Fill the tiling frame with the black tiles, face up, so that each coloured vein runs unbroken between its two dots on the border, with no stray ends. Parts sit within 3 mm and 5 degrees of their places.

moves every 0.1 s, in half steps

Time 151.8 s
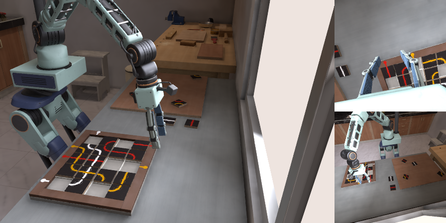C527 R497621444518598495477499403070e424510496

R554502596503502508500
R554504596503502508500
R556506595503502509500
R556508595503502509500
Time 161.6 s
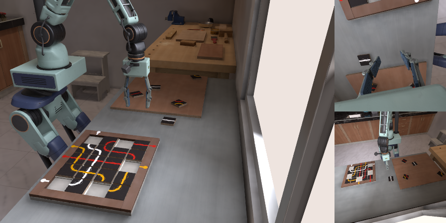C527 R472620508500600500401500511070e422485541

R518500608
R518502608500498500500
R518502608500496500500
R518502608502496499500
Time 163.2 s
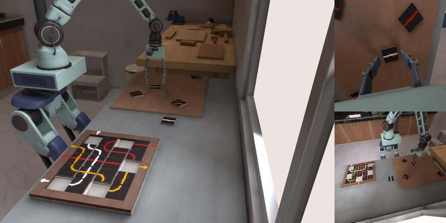C527 R487628592500600500400500503070e428494580

hold
hold
R500500500
hold
hold
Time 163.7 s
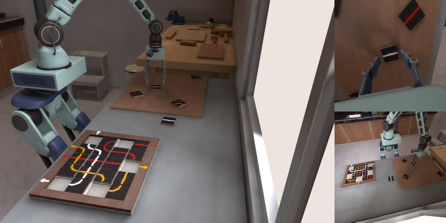C527 R487629593500600500400500503070e428494581

hold
R501512497
R501522496
R501522496
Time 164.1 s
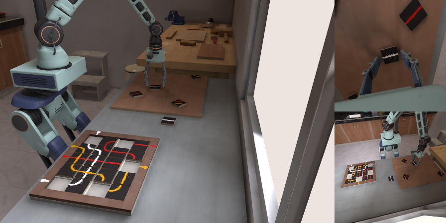C527 R487632592500600500400500503070e429496581

R499514498
hold
hold
R500500500500498500478
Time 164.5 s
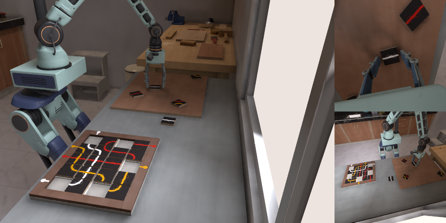C527 R487633592500600500400500502070e430496581

hold
hold
hold
hold
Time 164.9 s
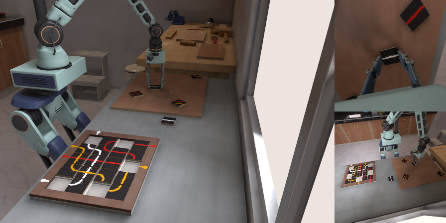C527 R487634592500600500400500502054e430496581

hold
R500500500500500500493
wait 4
R500484500
R499466496500498500500
R490458476500490500500
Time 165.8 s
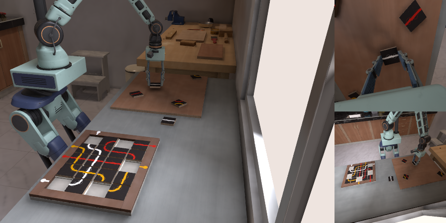C527 R487629591500600500400500500054e429494580

R481462450500482500500
R472470423500476500500
R464478409500472500500
R462484403501470502500
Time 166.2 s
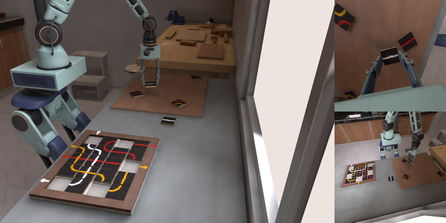C527 R480623574501600501402501481054e423487570

R460486402499470503500
R460490402498470501500
R460492402498470501500
R461494399498472501500
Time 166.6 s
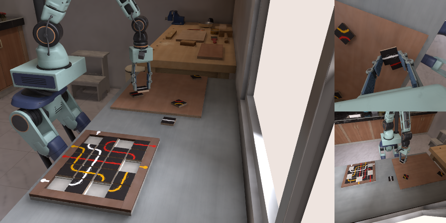C527 R471621553500600500408501460054e417481558

R462496401500472500500
R460496402501470502500
R461496404499470503500
R462498403498470501500
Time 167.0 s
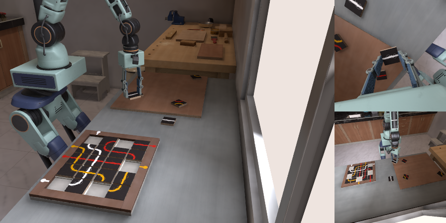C527 R462620531500600501420500440054e413479547

R462500403498470501500
R462500401500472500500
R461502399500470500500
R462504401498470501500
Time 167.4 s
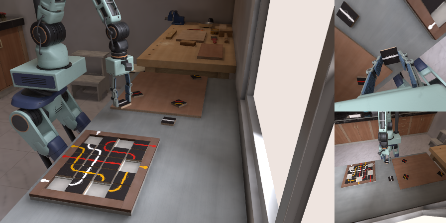C527 R454620510500600501435501424054e410479537

R462504401498470501500
R462504403498470501500
R462506403499470498500
R462508401499470498500
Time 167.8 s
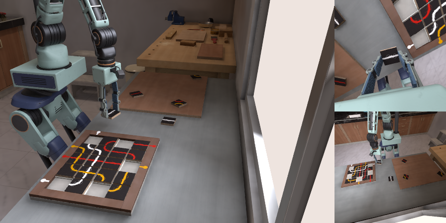C527 R445622488500600501453501412054e407480526

R460512402498472501500
R464514407498472501500
R466516412498470501500
R471518428498474501500
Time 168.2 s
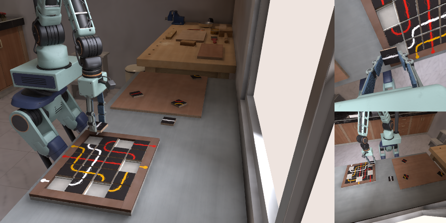C527 R437625468500600501473501404054e405485513

R479520446497480499500e489520455
R488518466497486499500
R492516484500494500500
R499508496
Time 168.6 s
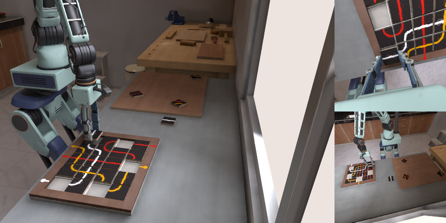C527 R435629462500600500481500402054e404488506

hold
hold
R500500500
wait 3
R502506499
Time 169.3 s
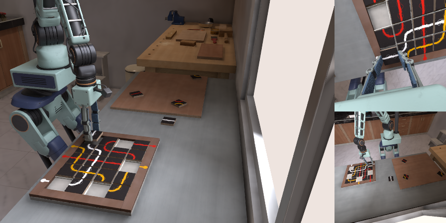C527 R435629462500600500481500402054e404488506

R501514497
R501516497
R499514498
hold
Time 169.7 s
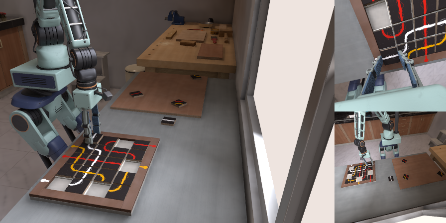C527 R435632462500600500481500402054e405490504

R500502500
R501500502500498500500
hold
R500500500500500500510
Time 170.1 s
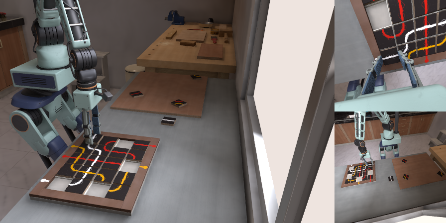C527 R435632462500600500482500402054e406490504

hold
hold
hold
hold
hold
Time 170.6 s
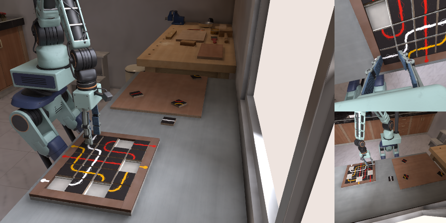C527 R435632462500600500482500402062e406490504

hold
hold
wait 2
R500482500500500500506
R502466506500498500500
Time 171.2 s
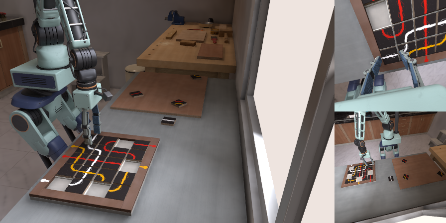C527 R435631462500600500482500402066e405490505

R508460529500492500500
R515464556500488500500
R522470583500484500500
R526476601500482500500
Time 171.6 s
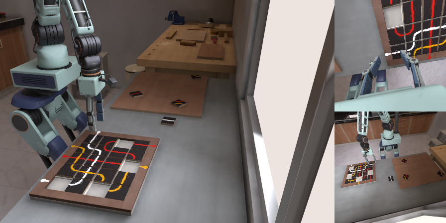C527 R438623473500600500490500401070e403483514

R528484607500480500500
R526490607501480502500
R528492607503482501500
R528494607502482499500
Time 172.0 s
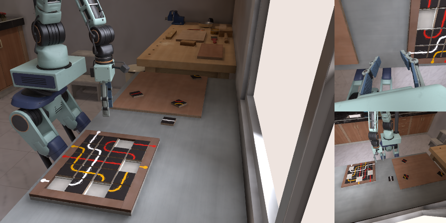C527 R444620496500600499505499400070e402478526

R526498607502480499500
R529500609502480499500
R531500608502482499500
R529502609501482502500
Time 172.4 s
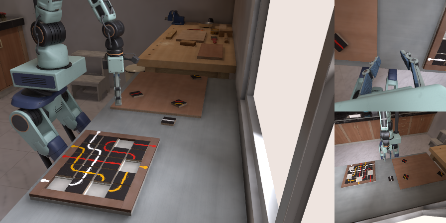C527 R451620520500600499519499402070e404476536

R526506607501480502500
R528508607502480499500
R528510607502482499500
R528512607502482499500
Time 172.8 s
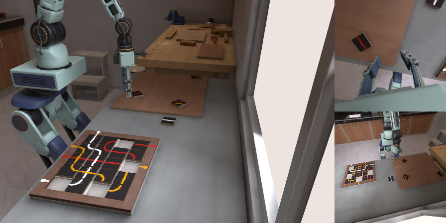C527 R457621544500600499533499406070e409477543

R529516602502480499500
R526520595502480499500
R522524575502484499500
R515526556502488499500
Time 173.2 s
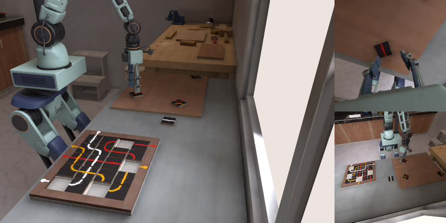C527 R463625564500600499546500411070e417481550

R510524535502492499500
R505520515
R501510504502498499500
hold
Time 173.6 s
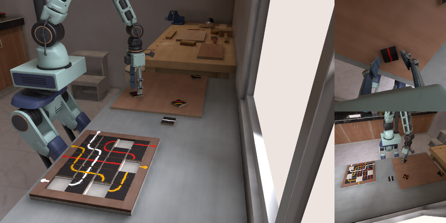C527 R464630569500600500549500413070e422484552

hold
R500500500
hold
hold
R501512502
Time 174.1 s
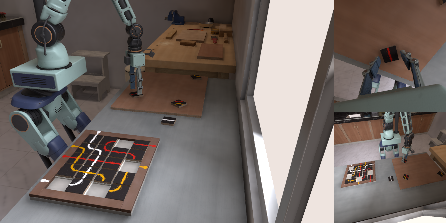C527 R464630569500600500549500413070e422484552

R501520504
R501518504
R500512500
hold
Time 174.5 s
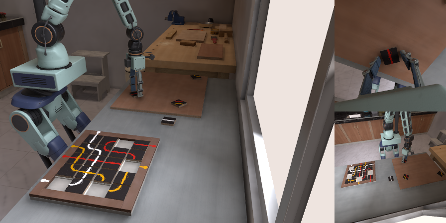C527 R464633569500600500549501413070e425486553

R500502500
R500500500500500500478
hold
hold
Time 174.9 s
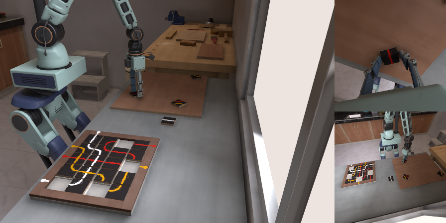C527 R464633569500600500549501413058e425486553

hold
hold
hold
R500500500500500500493
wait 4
R500484500
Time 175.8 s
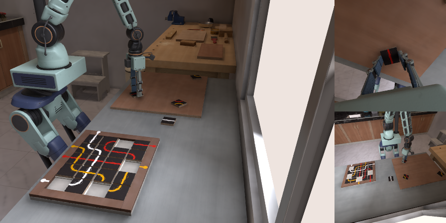C527 R464633569500600501549501413054e425486553

R499468498498502501500
R499458477500506500500
R500460451500512500500
R501466423500516500500
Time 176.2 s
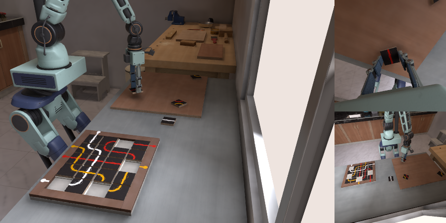C527 R464625564500600500545500411054e418481550

R502474406500516500500
R499480399500516500500
R499486399500518500500
R502490396498518501500
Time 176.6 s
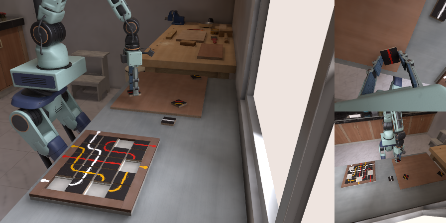C527 R464621543500600501533501406054e412479541

R503492398498518501500
R503494398498518501500
R499496399498518501500
R501498398499516498500
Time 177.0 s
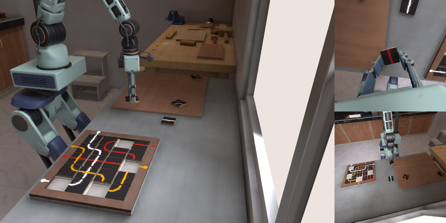C527 R464620520500600500520500402054e412480533

R502498396499516498500
R500500396498518501500
R501502398498518501500
R501504398498518501500
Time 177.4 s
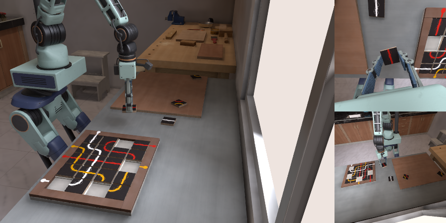C527 R464620497500600500507500400054e413483524

R500506396500518500500
R503508398499518498500
R502512396497518499500
R500514401497516499500
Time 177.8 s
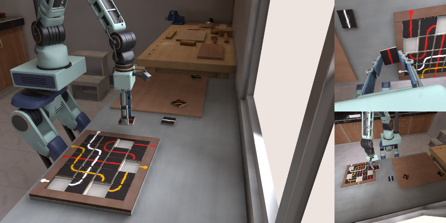C527 R464622475500600501494501400054e415490513

R501518411497516499500
R500522426498516501500
R502524444498512501500
R501520466499508498500
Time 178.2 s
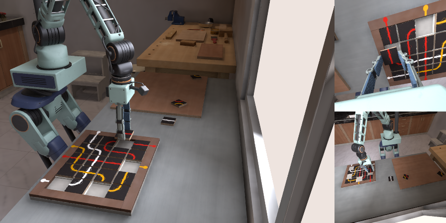C527 R464626458499600500483500401054e418497504

R501516485499504498500
R501508496
hold
hold
